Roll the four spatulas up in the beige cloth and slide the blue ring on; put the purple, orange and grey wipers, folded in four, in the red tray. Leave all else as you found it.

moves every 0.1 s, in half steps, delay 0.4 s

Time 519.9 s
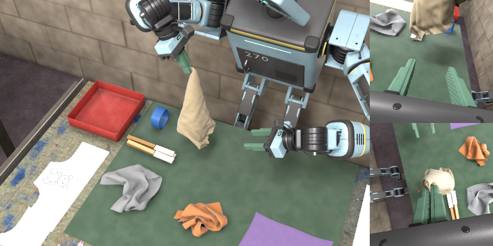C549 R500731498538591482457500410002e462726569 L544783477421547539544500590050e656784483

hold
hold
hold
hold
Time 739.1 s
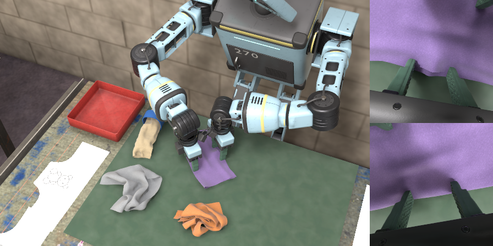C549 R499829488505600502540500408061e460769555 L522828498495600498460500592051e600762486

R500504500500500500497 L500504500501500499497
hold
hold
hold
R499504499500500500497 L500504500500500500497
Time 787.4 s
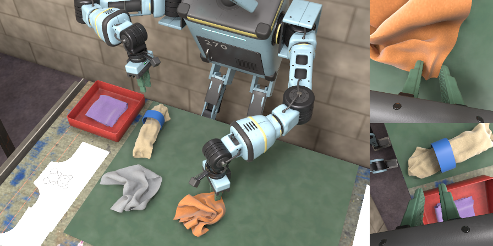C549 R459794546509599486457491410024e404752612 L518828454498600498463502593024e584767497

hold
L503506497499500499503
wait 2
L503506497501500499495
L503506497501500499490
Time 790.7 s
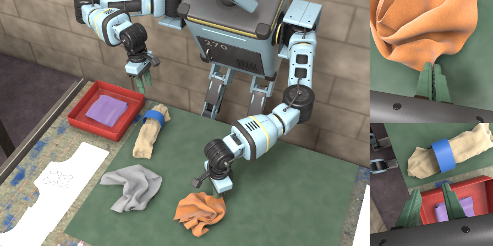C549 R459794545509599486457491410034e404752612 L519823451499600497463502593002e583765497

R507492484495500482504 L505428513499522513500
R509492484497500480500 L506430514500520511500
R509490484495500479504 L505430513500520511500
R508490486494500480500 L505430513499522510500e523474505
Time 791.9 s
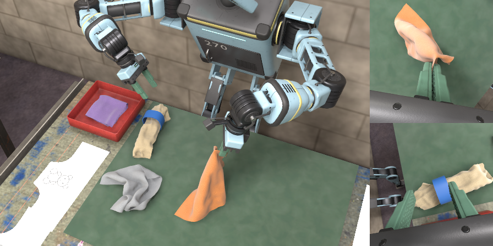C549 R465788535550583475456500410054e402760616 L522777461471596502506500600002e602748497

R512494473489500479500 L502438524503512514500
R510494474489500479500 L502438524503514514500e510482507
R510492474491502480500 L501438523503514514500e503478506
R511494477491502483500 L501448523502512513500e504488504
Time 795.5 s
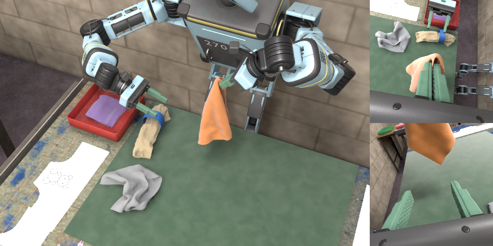C549 R476784511585531458456500410061e407780608 L523728483440574529544500590002e605737500

hold
hold
hold
R506500500500504500500 L497502500500490500500
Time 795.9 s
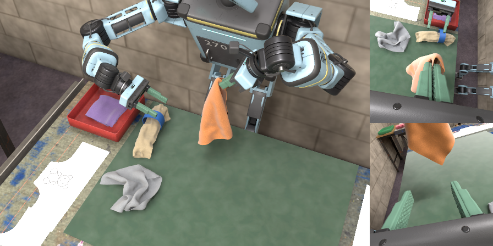C549 R476784511585531458456500410061e407780608 L523728483440574529544500590002e605737500

R508500500501508499500 L494502497500480500500e523494505
R510498501501510499500 L496502496500476500500
R507498501500510500500 L496500496500476500500
R508498500500508500500 L494502495500476500500
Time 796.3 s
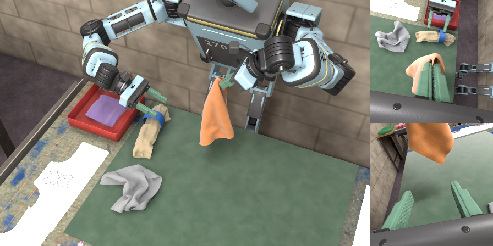C549 R476784511585531458456500410061e407780608 L523728483440574529544500590002e605737500

R508500500500508500500e495486509 L494502495500474500500
R508500500500510500500 L496502496500476500500
R508498500500510500500 L496502496500476500500
R508500500500510500500 L494504495500474500500
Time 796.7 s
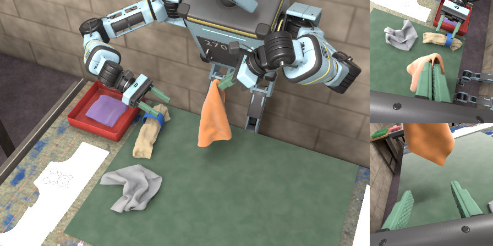C549 R478783512582531453450500413061e406779610 L521728483436574518528500596002e610737500

R507500498500510500500 L496502496500474500500
R507498501500508500500 L496500496500476500500
R507498501500508500500 L496500496500476500500
R508498500500510500500 L496502496500476500500
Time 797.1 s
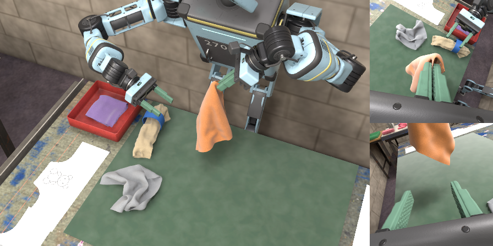C549 R480783511579531447444500417061e405777611 L520729482433574506509500600002e613736501

R508500500500510500500 L497502494500476500500
R508500500500510500500 L497502494500476500500
R508500500500508500500 L496502496499474499500
R508498500500508500500 L497502497499474499500
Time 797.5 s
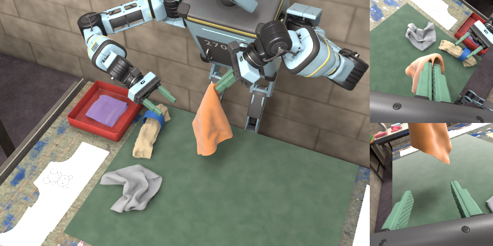C549 R481783511575531441438500421061e404774612 L519729481433574493490500599002e615735502

R507498501501510501500 L497502497500476500500e502484507
R507500501501510501500 L497502494500476500500
R508500500500510500500 L498502496500476500500
R508500500500510500500 L497502497500476500500
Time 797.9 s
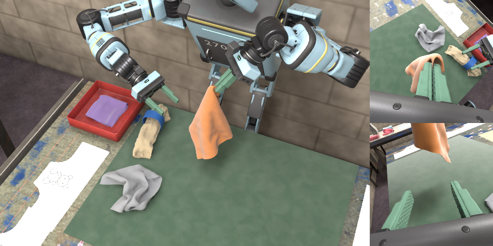C549 R483783511571531436433500426061e404771612 L518730480435574483474500597002e616733503

R509498503500508500500e501482496 L498502496500476500500
R509500503500508500500e503492494 L498500496500474500500
R508500500500508500500e501508496 L498500496500474500500
R510500498500508500500e503520494 L496502496499476499500
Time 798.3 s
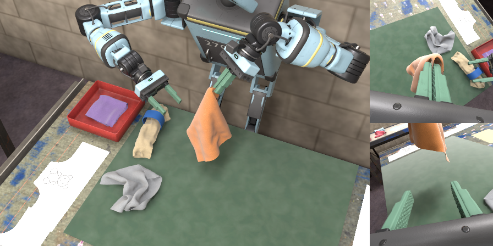C549 R485783511565531431427500431061e403765612 L518730479441574469454500589002e616730504

R508500497500510500500e505520489 L494502495499476499500
R508500497500510500500e504522490 L496502493500476500500
R510500498500508500500 L496502493500476500500
R510498495500508500500 L497498494499476501500
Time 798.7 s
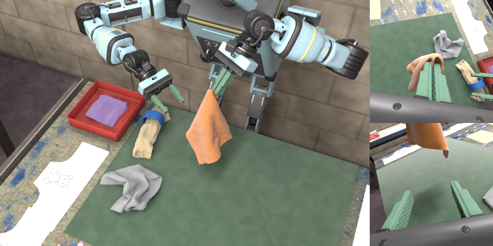C549 R487783512561531427423500436061e404764611 L517730478447574458438500578002e614727505

R510502495500510500500 L496502496500474500500
R510502498500510500500 L494500495499474499500
R510500498500508500500 L496500493499476499500
R511500497500508500500 L497500494500476500500
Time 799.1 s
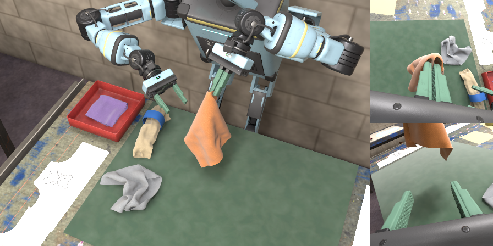C549 R489782511556531423419500442061e404769609 L516731476456574449425500566002e610724506

R510500495500508500500 L497500494500476500500e478482509
R510500498500508500500 L497500494500474500500
R510500498500510500500 L496500496500474500500
R508500497500510500500 L494502497499476499500
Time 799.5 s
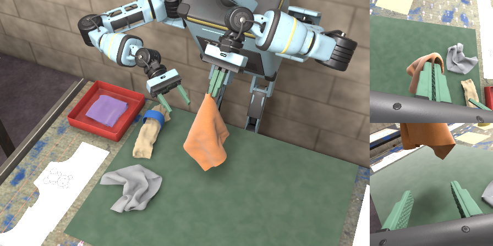C549 R491783510550531419415500447061e406774606 L515731475467574442413500550002e605721507

R510502495500508500500 L496500496499476499500
R511500497500508500500 L497500497500476500500
R510500498500508500500 L497502497500476500500
R510500498500508500500 L498502496500476500500
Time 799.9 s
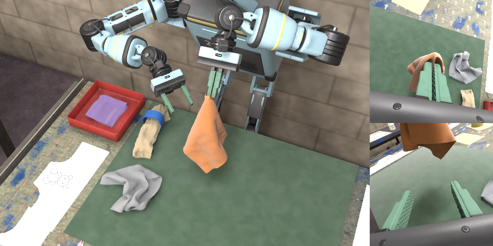C549 R493782510545531416412500452061e408777602 L514731474477574437406500535002e599717508

R510500498500508500500 L496500496500476500500
R510500498500510500500 L496500496500474500500
R511500497500510500500 L497500497499474499500e468488514
R510500495500508500500 L497500497499476499500
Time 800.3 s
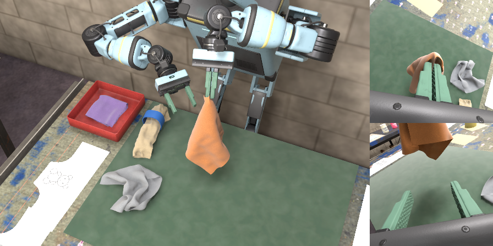C549 R496782509539531413409500459061e410780599 L513731473490574434401500515002e592716510

R508500497500508500500 L496500499500476500500
R510502498500510500500 L496502499500476500500
R510500498500508500500 L497500497499478499500
R506500500500504500500 L499500499499486499500
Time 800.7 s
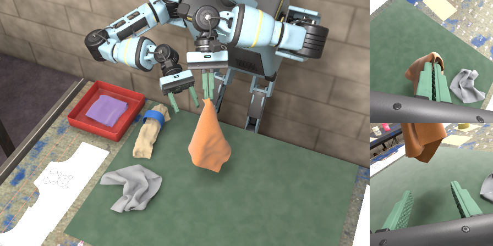C549 R498782508533531411406500466061e413782594 L512732473503574433400500495002e585714512

hold
hold
hold
hold
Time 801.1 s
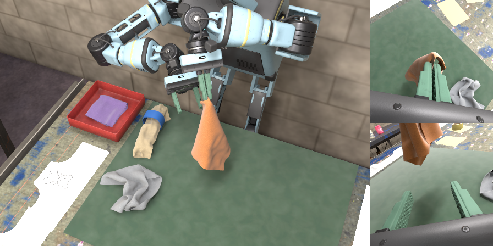C549 R500782508527531409404500472061e417784590 L512732472515574435403501478002e577713514

hold
hold
hold
hold
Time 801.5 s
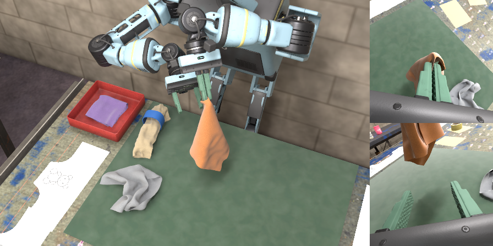C549 R500782508527531409404500472061e417784589 L512732472517574435403501476002e576713515

hold
hold
hold
hold
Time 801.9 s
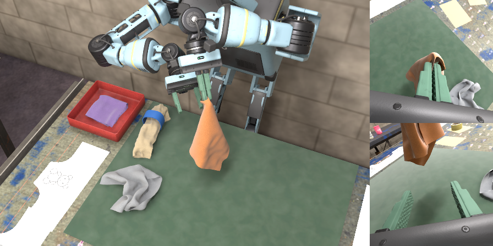C549 R500782508527531409404500472061e417784589 L512732472517574435403501476002e576713515

hold
hold
hold
hold
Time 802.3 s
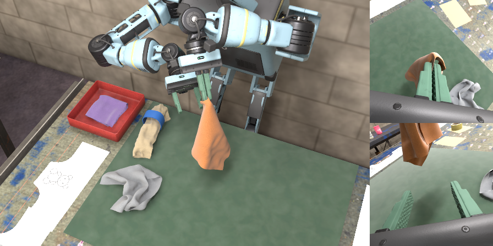C549 R500782508527531409404500472061e417784589 L512732472517574435403501476002e576713515

hold
hold
hold
hold
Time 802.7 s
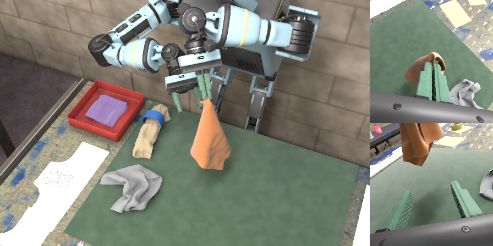C549 R500782508527531409404500472061e417784589 L512732472517574435403501476002e576713515

hold
hold
hold
R498496487500494500500
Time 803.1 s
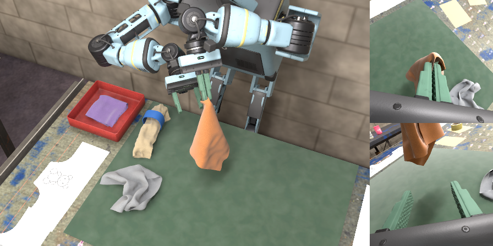C549 R500782508527531409404500472061e417784589 L512732472517574435403501476002e576713515

R498492476497488500500
R496490472496486499500
R496490475497486497500
R496490475497486497500
R498490473496486499500
R499492475496484499500e493476502
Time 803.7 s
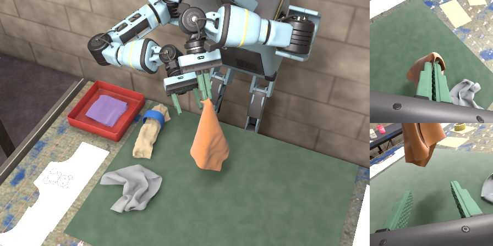C549 R500782505531530410405500468061e416783590 L512732472517574435403501476002e576713515

R498492476496484499500
R495490476496486499500
R496492477499488499500
R498494484499492499500
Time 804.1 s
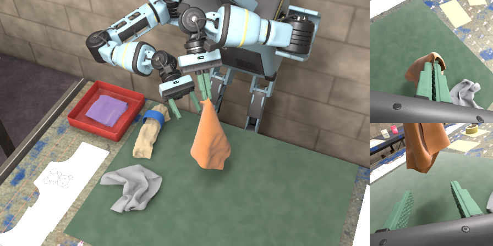C549 R499779499541527413409500458061e415781591 L512732472517574435403501476002e576713515

hold
hold
hold
hold
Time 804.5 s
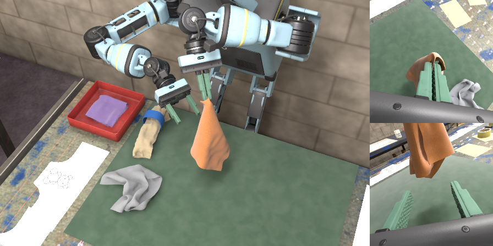C549 R499778494550525417415500448061e414775591 L512732472517574435403501476002e576713515

hold
hold
hold
hold
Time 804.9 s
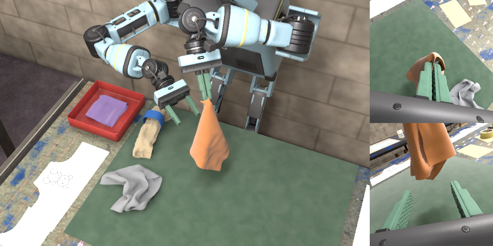C549 R499777493552524418415500447061e414774591 L512732472517574435403501476002e576713515

hold
hold
hold
hold
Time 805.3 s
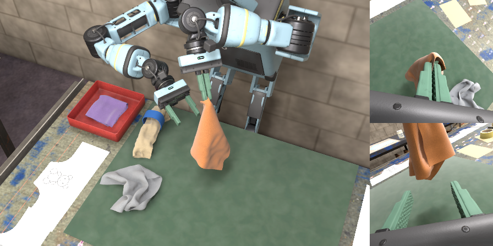C549 R499777493551524418415500447061e414774591 L512732472517574435403501476002e576713515

hold
hold
hold
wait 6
R508498497500508500497
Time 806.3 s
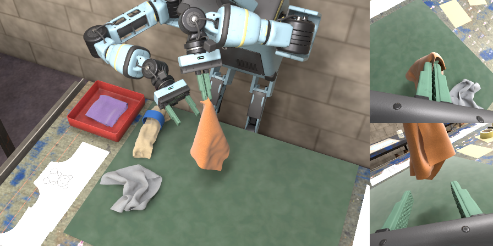C549 R499777493551524418415500447061e414774591 L512732472517574435403501476002e576713515

R515498492497516500500
R518498489497518500500
R518496489499520499497
R518494492497520497500
R518496492496520499500
R518496492497520500500
